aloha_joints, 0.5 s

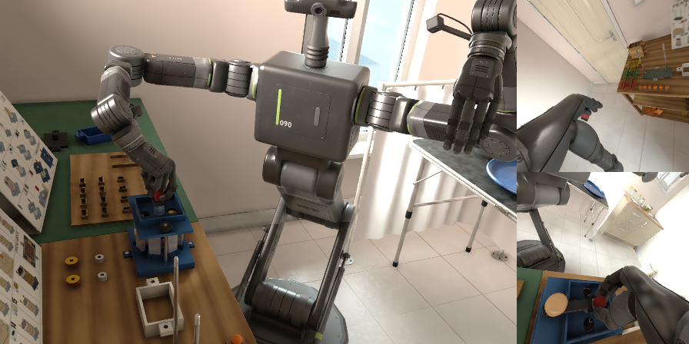R joints 105 52 -104 88 132 -74 -76, 458 -218 174, 0 -1 -100, -25 97 -1, 13, tips 14 31 124, 24 59 125, 5 59 125, -10 43 56, -22 42 51. L joints 111 62 -48 91 81 -115 24, 420 396 478, 0 0 -100, -100 0 0, 96, tips 15 12 123, 21 -106 124, 4 -106 125, -13 -107 122, -28 -104 102. Torso joints 275. Base. Camera 1345 381 816, -82 -32 -47, -40 91 8
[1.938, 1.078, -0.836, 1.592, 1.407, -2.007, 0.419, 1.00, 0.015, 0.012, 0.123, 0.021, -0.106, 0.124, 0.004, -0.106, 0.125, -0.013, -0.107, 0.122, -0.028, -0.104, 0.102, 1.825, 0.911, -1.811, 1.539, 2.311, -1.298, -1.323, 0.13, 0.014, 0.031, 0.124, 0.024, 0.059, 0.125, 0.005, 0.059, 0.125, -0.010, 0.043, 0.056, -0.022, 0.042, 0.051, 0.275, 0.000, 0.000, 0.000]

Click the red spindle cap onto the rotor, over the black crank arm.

[1.937, 1.077, -0.837, 1.590, 1.406, -2.006, 0.418, 1.00, 0.015, 0.012, 0.123, 0.021, -0.106, 0.124, 0.004, -0.106, 0.125, -0.013, -0.107, 0.122, -0.028, -0.104, 0.102, 1.825, 0.909, -1.813, 1.539, 2.309, -1.299, -1.321, 0.32, 0.015, 0.023, 0.124, 0.024, 0.070, 0.125, 0.006, 0.070, 0.125, -0.010, 0.041, 0.060, -0.022, 0.041, 0.054, 0.274, 0.000, 0.000, 0.000]
